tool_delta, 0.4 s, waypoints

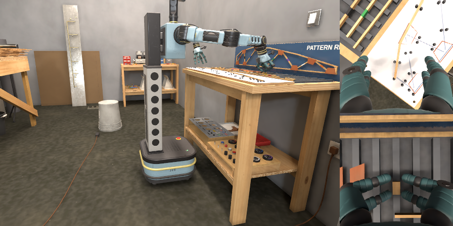R 683 132 1497, 37 93 9, 24 0 -97, 18, tips 19 -17 109, 19 17 109, -19 17 109, -19 -17 109. L 285 85 1973, 27 94 -22, -63 -1 -77, 112, tips 19 66 131, 19 -66 131, -19 -66 131, -19 66 131. Base. Camera 998, 0 28 96, 100 0 0

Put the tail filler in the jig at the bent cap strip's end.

R498500503500500500494t500505500i500495500m500495500r500505500 L500500500t500500500i500500500m500500500r500499500 B500500500
